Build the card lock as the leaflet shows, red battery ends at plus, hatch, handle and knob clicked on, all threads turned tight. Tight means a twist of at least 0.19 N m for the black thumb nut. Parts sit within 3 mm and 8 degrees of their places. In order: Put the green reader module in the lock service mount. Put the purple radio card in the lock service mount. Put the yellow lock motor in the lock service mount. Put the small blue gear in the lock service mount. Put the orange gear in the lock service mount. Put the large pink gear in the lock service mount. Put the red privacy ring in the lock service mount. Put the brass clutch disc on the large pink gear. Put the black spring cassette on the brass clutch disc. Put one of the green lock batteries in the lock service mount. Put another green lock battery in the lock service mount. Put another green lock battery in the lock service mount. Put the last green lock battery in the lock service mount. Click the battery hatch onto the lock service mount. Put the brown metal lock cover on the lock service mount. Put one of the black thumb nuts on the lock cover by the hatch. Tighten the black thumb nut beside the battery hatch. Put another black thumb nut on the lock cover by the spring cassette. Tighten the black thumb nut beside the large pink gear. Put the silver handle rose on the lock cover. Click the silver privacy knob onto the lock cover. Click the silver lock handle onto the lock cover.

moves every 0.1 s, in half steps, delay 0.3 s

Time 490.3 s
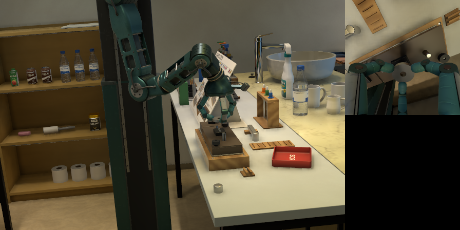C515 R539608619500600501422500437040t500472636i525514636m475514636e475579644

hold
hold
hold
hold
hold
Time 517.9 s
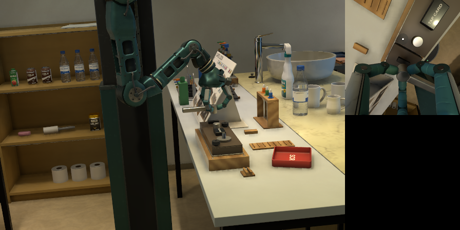C515 R536607655500600499400500494020t500481636i517510637m485509636e465580629

Ri477490481m519491486 B564500502
Ri477490481m519491486 B559500502
Ri477490481m519491486 B550500502
R498500501498498501500i477490480m519491486 B539500502
Ri477490480m519491486 B525500501
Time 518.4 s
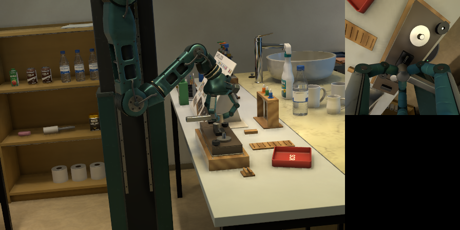C515 R538607622500600500400500493020t500481636i517510637m485509636e467580597

R500500507i477490480m519491486 B511500500
Ri477490480m519491486
Ri477490480m519491486
Ri477490480m519491486
Ri477490480m519491486
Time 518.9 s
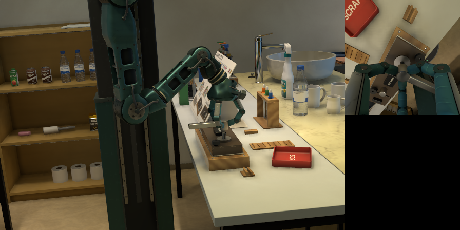C515 R540607604500600500400500492020t500481636i517510636m485509636e469580580

Ri477490480m519491486
Ri477490480m519491486
Ri477490480m519491486
Ri477491480m519491486
Ri477491480m519491486
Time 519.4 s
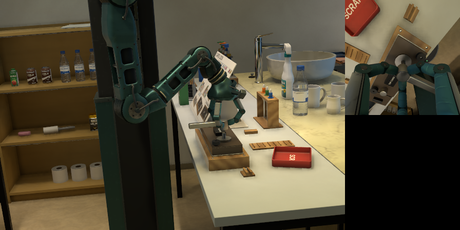C515 R540607605500600500400500492020t500481636i517510636m485509636e469580580

Ri476491480m519491486
R500502497i476491480m519491486
R500506497i476491480m519491486
R499508498i476491480m519491486
R499506498t500513492i476491480m519491486
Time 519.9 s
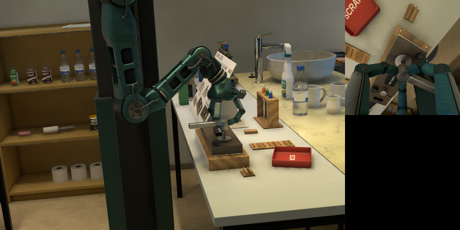C515 R540607605500600500400500492020t500481636i517510636m485509636e469580580

R499504498i476491480m519491486
Ri476491480m519491486
Ri476491479m519491485
Ri476491479m520491485
Ri476491479m520491485
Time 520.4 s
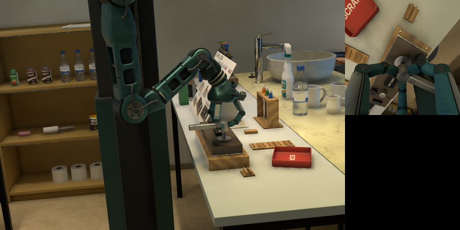C515 R540609605500600500400500492020t500481636i517510636m485509636e468580580

Ri476491479m520491485
Ri476491479m520491485
Ri476491479m520491485
Rt500512492i476491479m520491486
Ri476491479m520491486
Ri476491479m520491485
R500502500502502499500i476491479m520491485
R500504500i476491479m520491485
R498506501i476491479m520492485
